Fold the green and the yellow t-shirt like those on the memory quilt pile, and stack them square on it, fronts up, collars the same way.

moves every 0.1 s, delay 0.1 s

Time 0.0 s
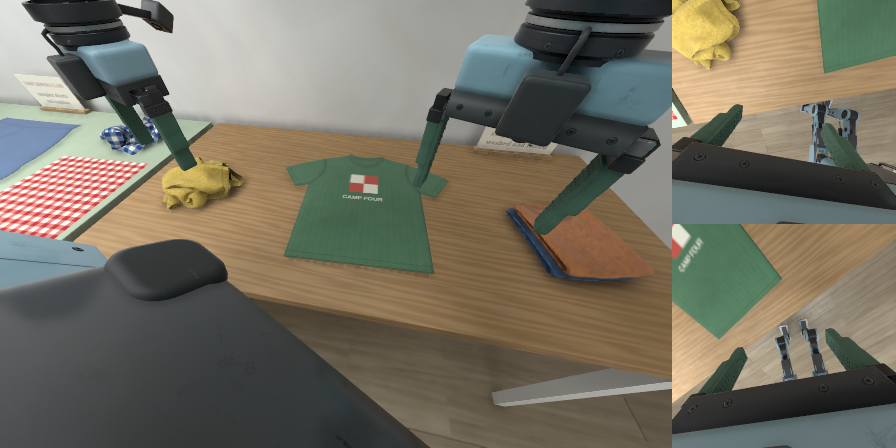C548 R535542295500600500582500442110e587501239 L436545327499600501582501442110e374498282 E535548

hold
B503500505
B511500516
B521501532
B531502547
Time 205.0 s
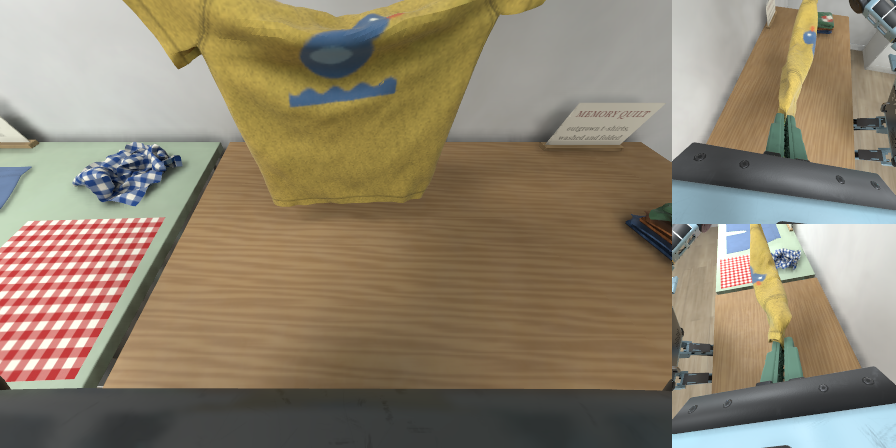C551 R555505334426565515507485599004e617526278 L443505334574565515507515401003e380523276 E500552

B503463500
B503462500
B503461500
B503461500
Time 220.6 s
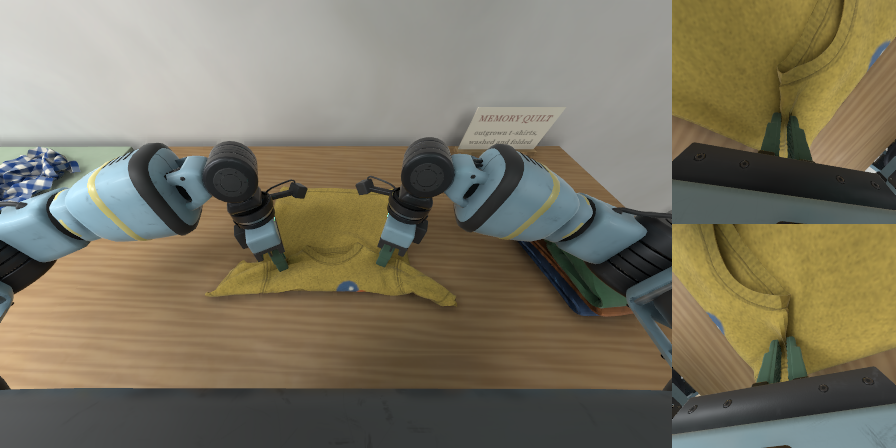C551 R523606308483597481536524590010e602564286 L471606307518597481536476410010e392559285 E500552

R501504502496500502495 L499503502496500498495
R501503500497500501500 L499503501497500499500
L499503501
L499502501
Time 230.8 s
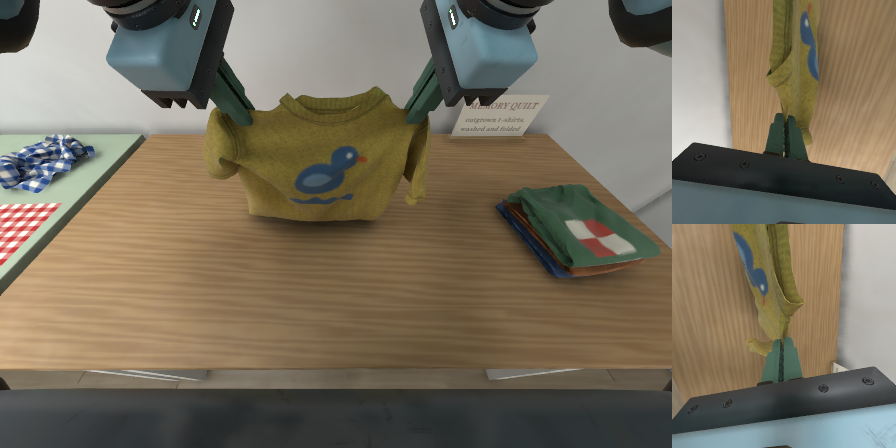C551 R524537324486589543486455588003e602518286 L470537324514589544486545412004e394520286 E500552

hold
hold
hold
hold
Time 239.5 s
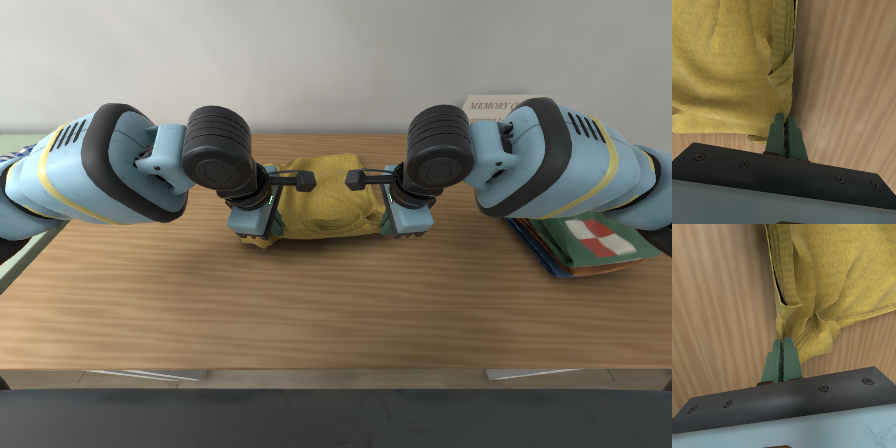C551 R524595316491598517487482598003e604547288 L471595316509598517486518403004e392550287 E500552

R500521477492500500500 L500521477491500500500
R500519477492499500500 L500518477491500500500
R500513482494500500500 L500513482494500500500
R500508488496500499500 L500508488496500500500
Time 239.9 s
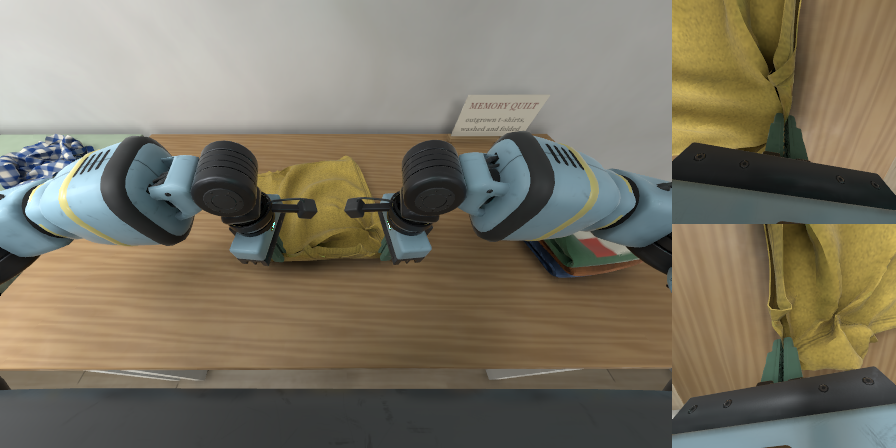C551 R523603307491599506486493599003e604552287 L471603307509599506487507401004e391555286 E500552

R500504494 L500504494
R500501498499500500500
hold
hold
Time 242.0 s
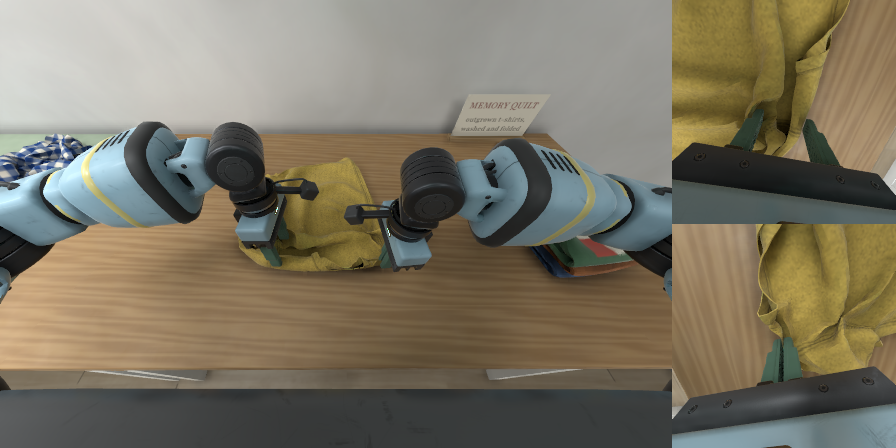C551 R523603305491600504486495599003e604553287 L471600312508600495493496400056e394553288 E500552

hold
hold
L501498499501500500497
L501496497501500500486
L502495495502500501500
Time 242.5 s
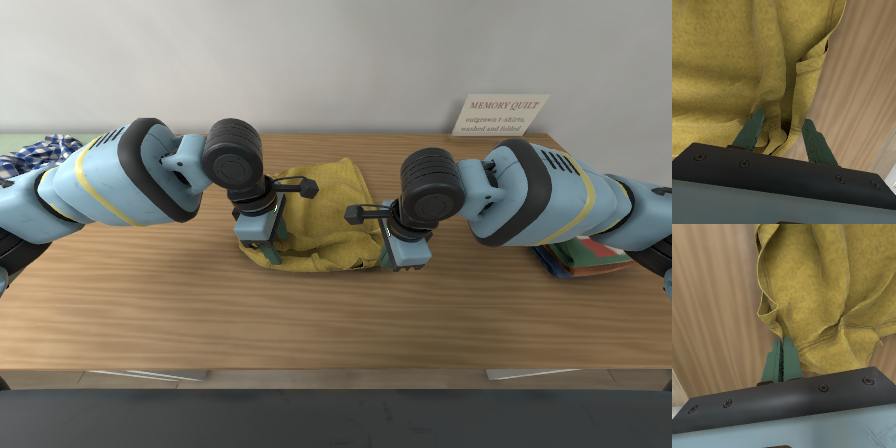C551 R523603305491600504486495599003e604553287 L471599311508600496493497400042e394552288 E500552

L502495492503500501493
L503498489
L502502488501500500496
L502506491
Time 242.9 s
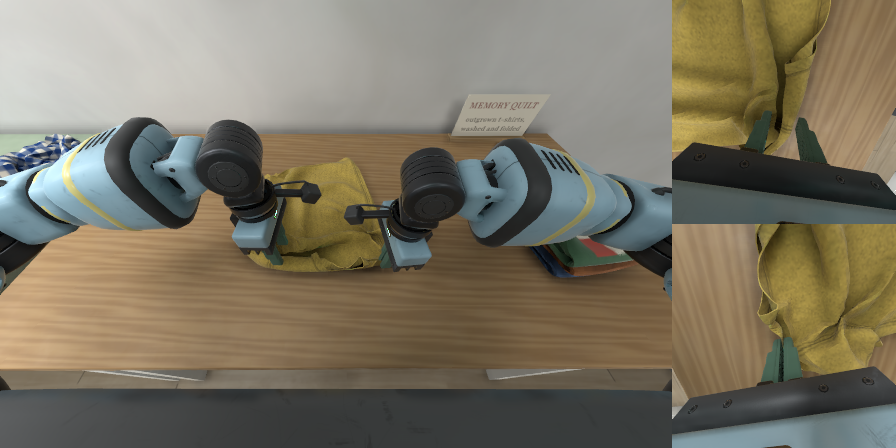C551 R523603305491600504486495599003e604553287 L472598307507600500493500400031e394552288 E500552

L501508495
L500510498
L500512499
L500510500
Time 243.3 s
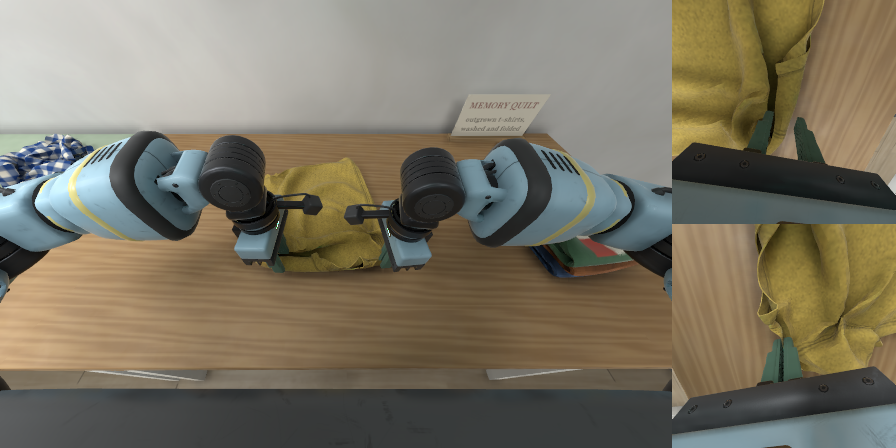C551 R523603305491600504486495599003e604553287 L472601306507600500493500400031e394554287 E500552

L500507500
hold
hold
hold
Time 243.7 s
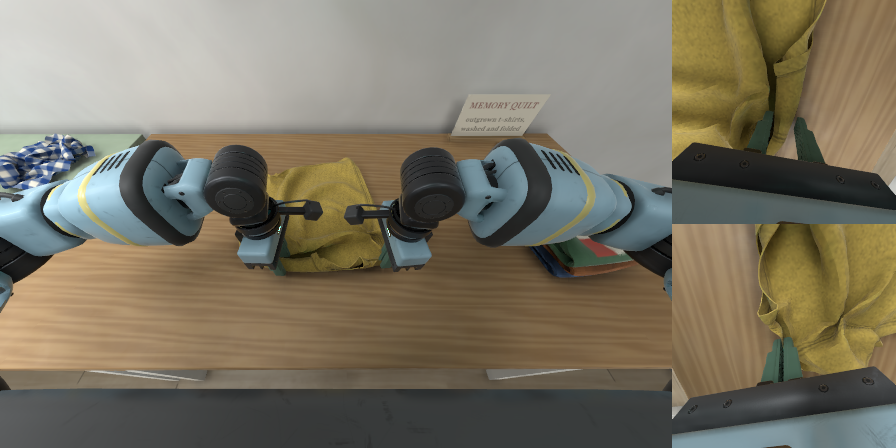C551 R523603305491600504486495599003e604553287 L472604306507600500493500400031e394555287 E500552

hold
L500500500500500501493
hold
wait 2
L500500500500500500490
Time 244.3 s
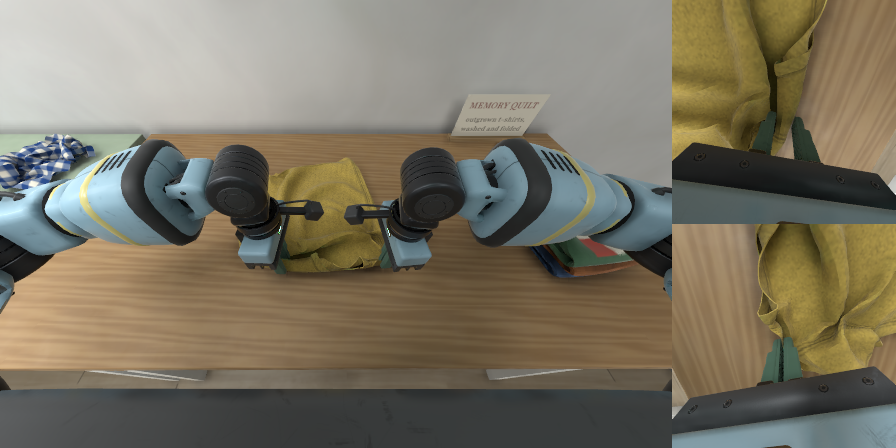C551 R523603305491600504486495599003e604553287 L472604306506600500493500400024e394555287 E500552

L500500500500500500490
L500500500500500500503
hold
L500500500500500499496
hold
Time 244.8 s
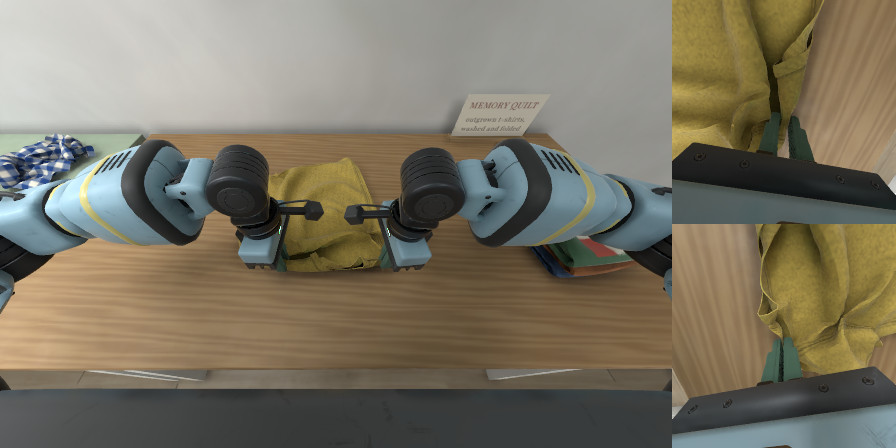C551 R523603305491600504486495599003e604553287 L472604306507600500493500400014e394555287 E500552

hold
hold
L500500500500500501495
L500500500500500501495
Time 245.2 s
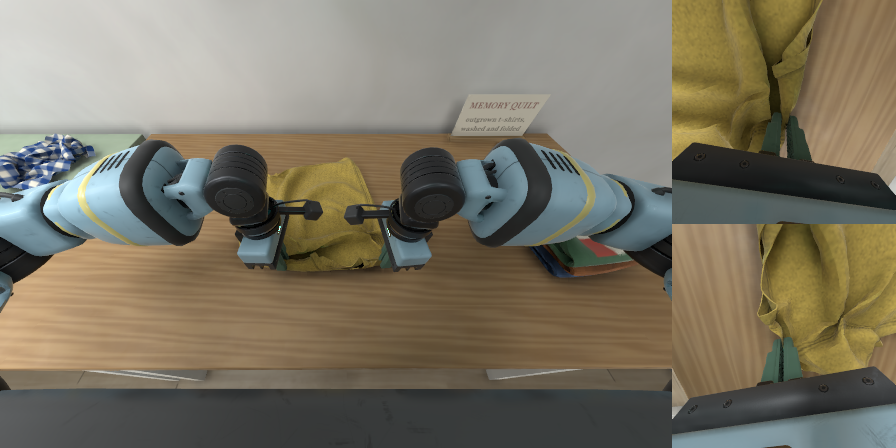C551 R523603305491600504486495599003e604553287 L472604306507600500493500400010e394555287 E500552

hold
hold
hold
L500500500500500500490
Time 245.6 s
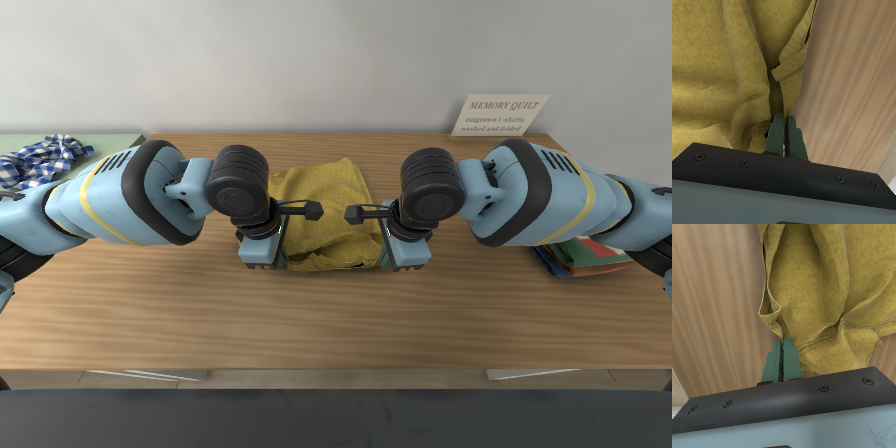C551 R523603305491600504486495599003e604553287 L472604306506600500493500400004e394555287 E500552

hold
hold
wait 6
R500496501 L500495501501501499500
R500490502 L500489502
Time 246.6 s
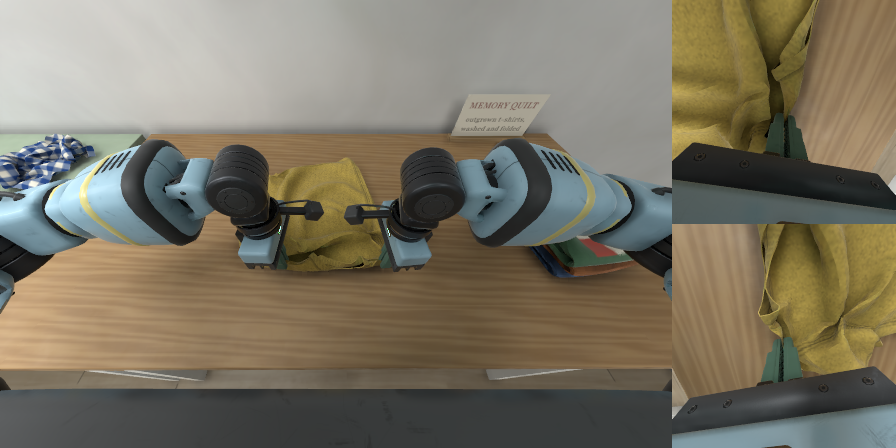C551 R523603305491600504486495599003e604552287 L472603306507600500493501400004e394555287 E500552

R500481504501501500500 L500480503502501499500e498487501
R500474506502501500500 L500473505503501500500
R500470508502501500500 L499469507504501500500
R500469510502502500500e497481503 L499469507504502499500
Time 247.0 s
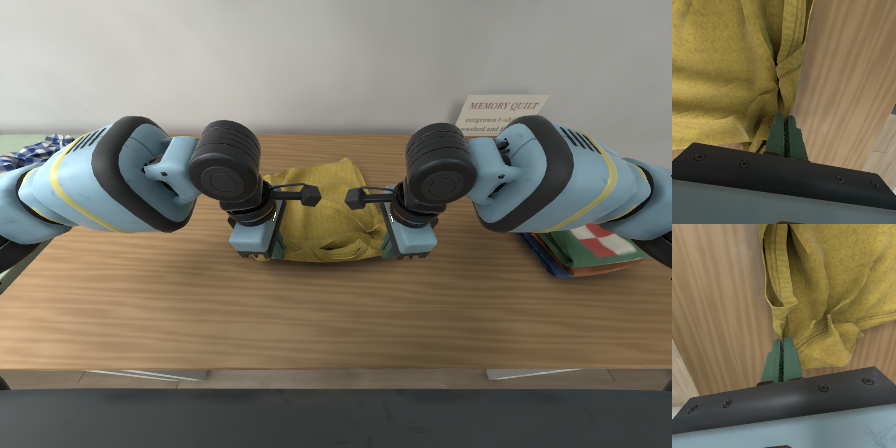C551 R524592308491599506488493599003e604547288 L472593308508600504491505401004e394549288 E500552

R500470511503502500500e499480502 L499469509505502499500
R500470512504501500500 L500470511506501499500
R500471514506500500500 L501471513507501499500
R499471516508500501500 L500471515508500500500
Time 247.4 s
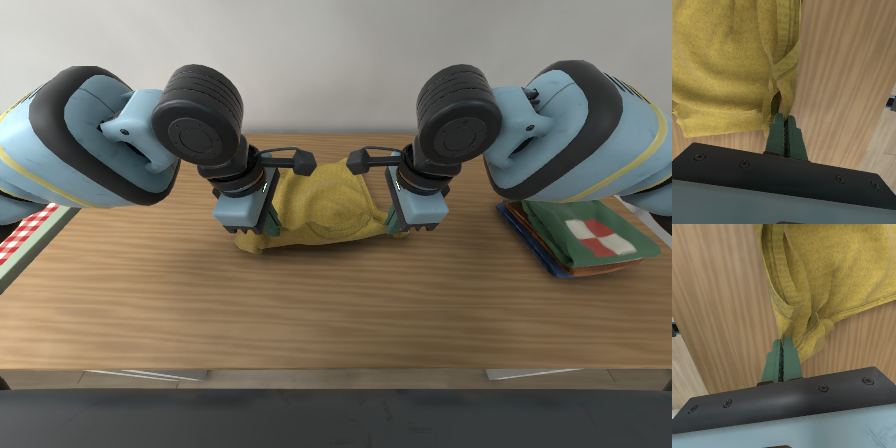C551 R524579313491599513489486598003e603539289 L472579313510599513489514402004e394542288 E500552

R500471518509500501500 L499471518509500500500
R501471519509500500500 L500471520509500499500
R500472521509499500500 L500472521509500499500e501485500
R499472522508500501500 L500472522509500499500e502483500
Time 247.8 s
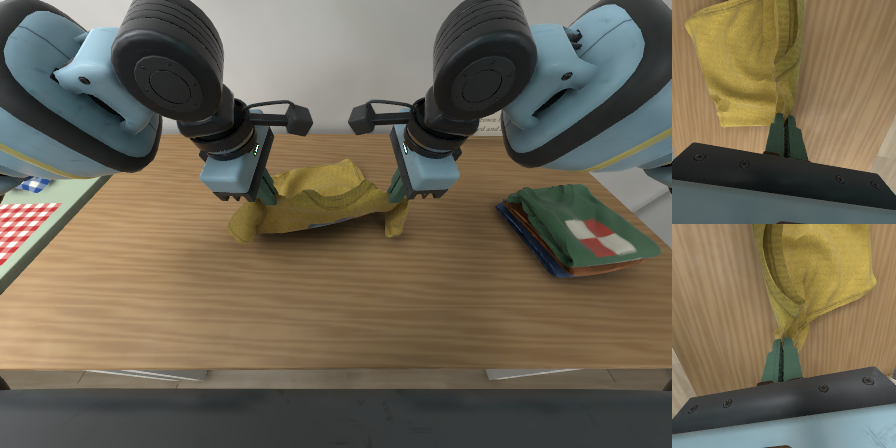C551 R524568320490597524489475596003e602535289 L472568320510597524490525404004e394538289 E500552

R500473523508500501500 L500473523509500499500
R500473523509500501500 L500473524509500499500
R500473524509500501500e497485499 L501473524509500499500
R500473525509500501500 L501473525509500500500
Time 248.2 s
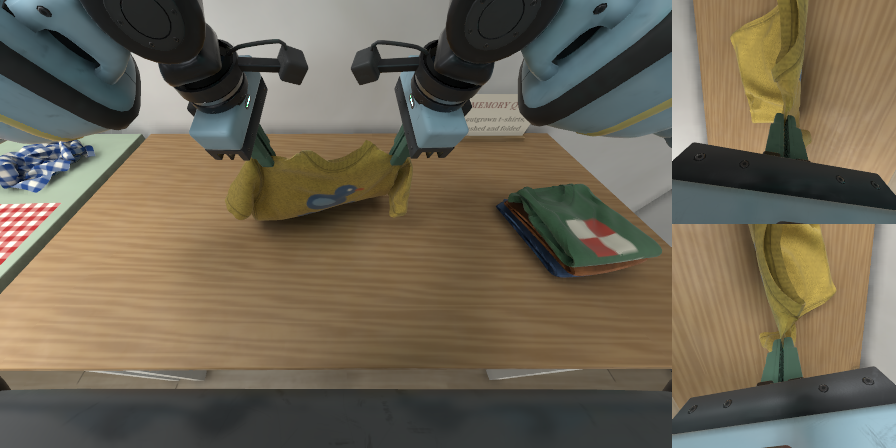C551 R523556330489593536489463592003e601529289 L472556330512593536490537408004e396531289 E500552

R500474524509500500500 L500474525509501500500
R500475524509500500500 L500475525509501499500
R500475524510499501500 L500475524510500499500
R500475525510499501500 L500475524511500499500
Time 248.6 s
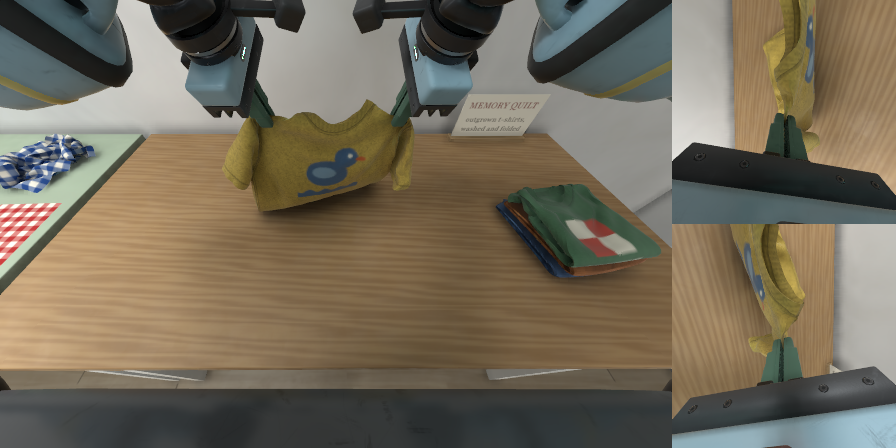C551 R523544342488586549489449586003e598523289 L472544342513586549489551414004e399526290 E500552

R501475525510500500500 L500475525511500500500
R500476525511500500500 L500476526510500500500
R500476526511500500500 L500476526511500500500
R500477526511500500500 L500477526511500499500e504492500
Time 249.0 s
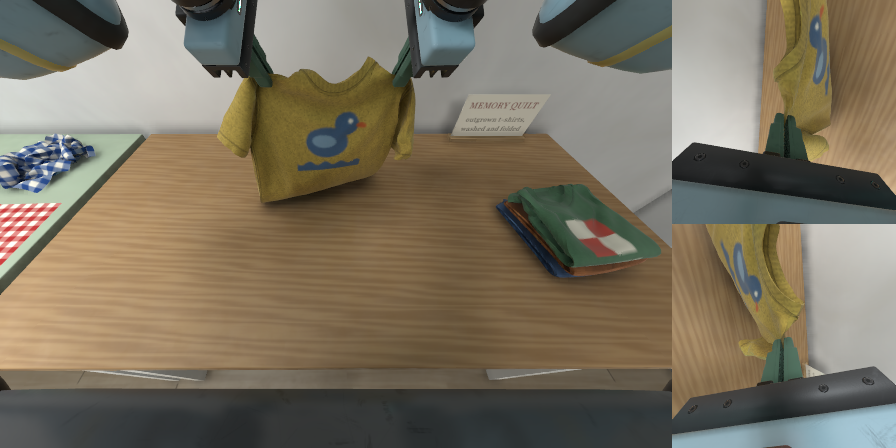C551 R523533354487578562489437577003e595520290 L472533353513577562489563423004e401523290 E500552

R500477527511500501500 L500477527511500499500e505490500
R500477527511500501500 L500476527511500500500
R500477528511500500500 L501477527511500500500
R500478528511499500500 L501478528511500499500
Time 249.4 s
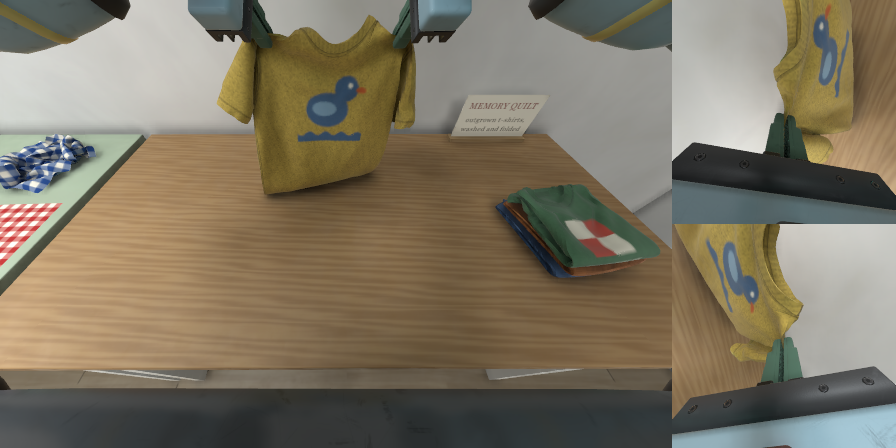C551 R523523366487567573489425566003e592518291 L472523365513567573489574434004e404520291 E500552

R500478528511500500500e492493501 L500477529511501499500
R500478528511500500500 L500478528511501500500
R500479528510500500500 L500479527511500500500
R500481527509500501500 L500481526510500499500
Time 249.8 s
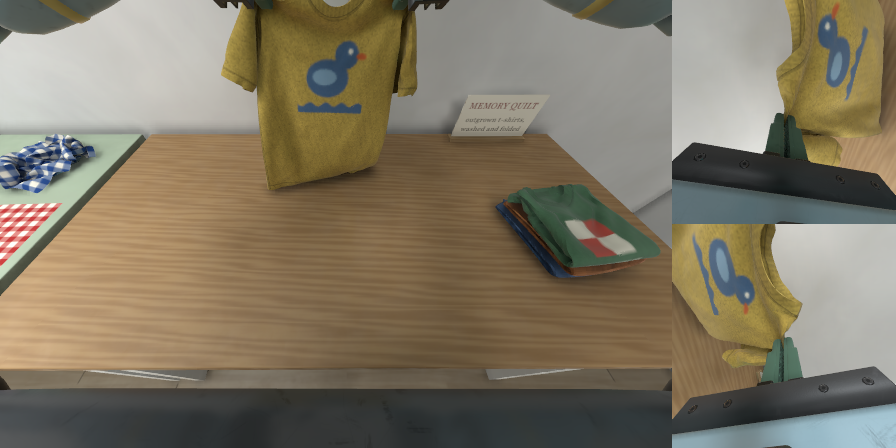C551 R523514378487555583489416554003e588516292 L472514378514554583489584447004e408518292 E500552

R500486520508500501500 L500486520508500499500
R500491512506500500500 L500491513505500500500
R500496505
L500498501501500500500
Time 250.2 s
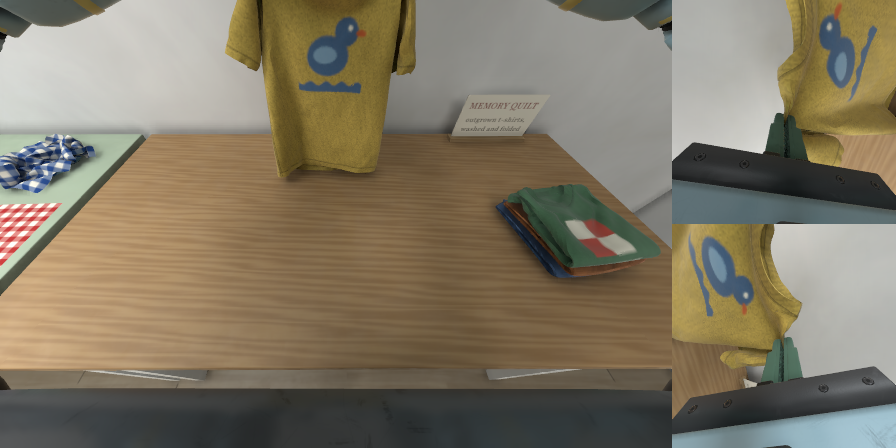C551 R523510384486548587489412547003e586516292 L472510384514548587489588453004e411518293 E500552

hold
hold
hold
R500500500
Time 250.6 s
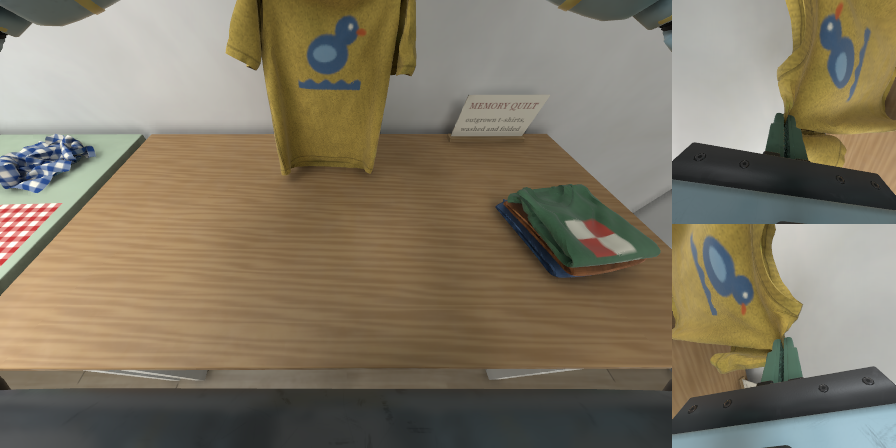C551 R523510384486548587489412547003e586516292 L472509384514548587490588453004e411518293 E500552

hold
hold
hold
hold
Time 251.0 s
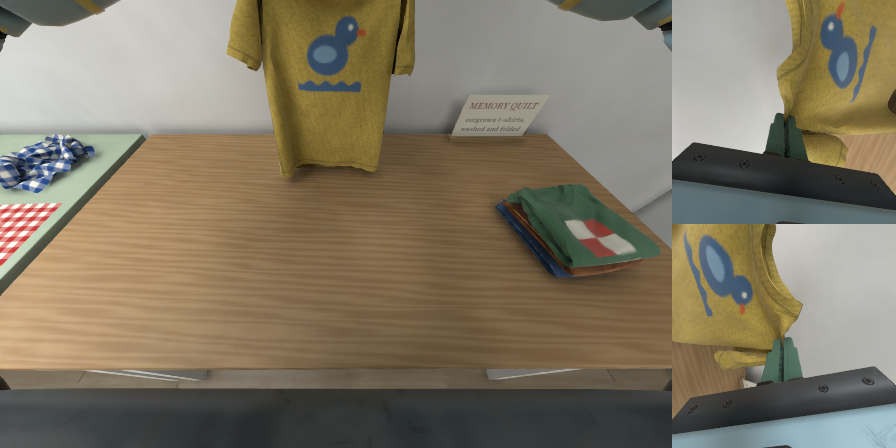C551 R523510384486548587489412547003e586516292 L472509384514548587490588453004e411518293 E500552

hold
hold
hold
hold
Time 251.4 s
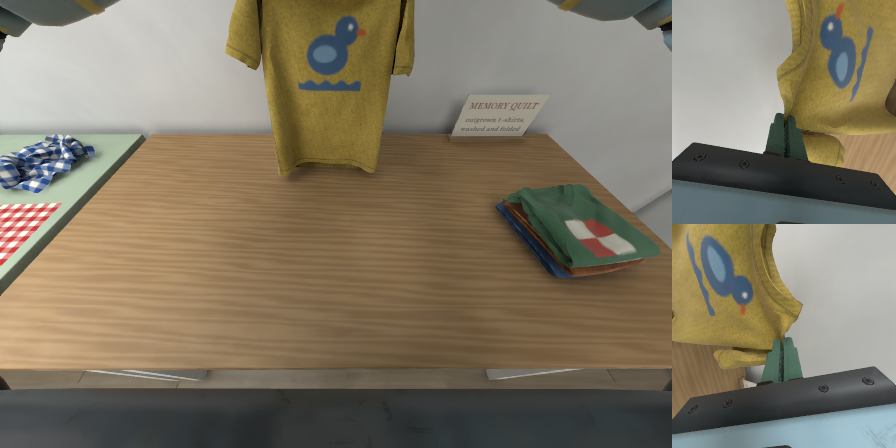C551 R523510384486548587489412547003e586516292 L472509384514548587490588453004e411518293 E500552

hold
hold
hold
hold
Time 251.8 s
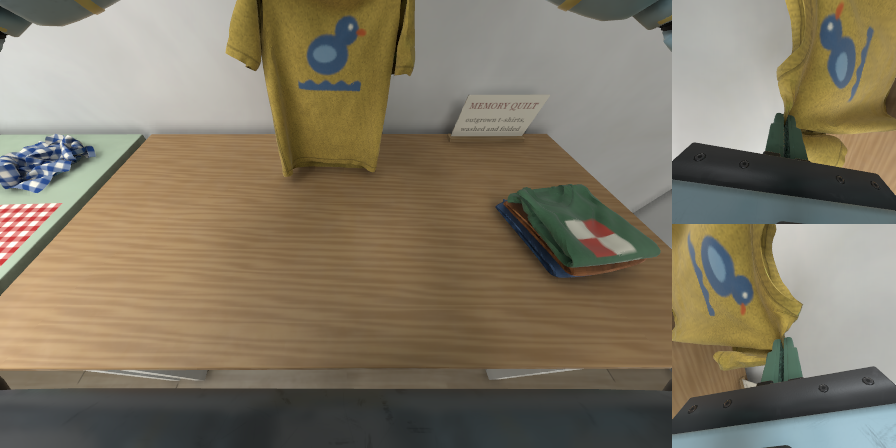C551 R523510384486548587489412547003e586516292 L472509384514548587490588453004e411518293 E500552

hold
hold
hold
hold
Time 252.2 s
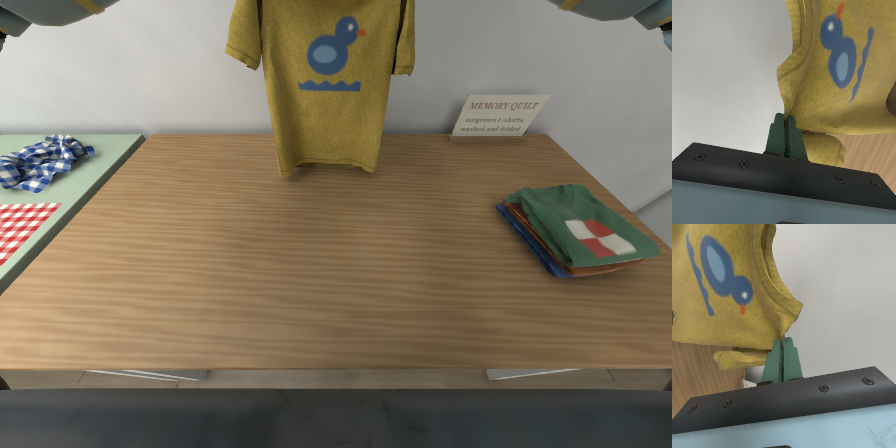C551 R523510384486548587489412547003e586516292 L472509384514548587490588453004e411518293 E500552

hold
hold
hold
hold
hold
